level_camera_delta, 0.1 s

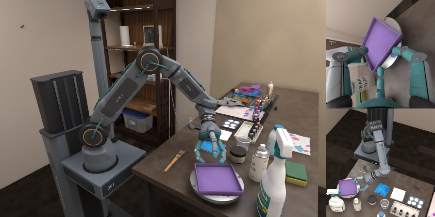R 176 470 625, -3 55 -83, 2 83 55, 64, tips 0 -40 147, 34 20 146, -34 20 147. Camera 545, -1 39 92, 100 2 0

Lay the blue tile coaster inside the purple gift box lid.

R501484523509506496555t500469500i528516500m472516500
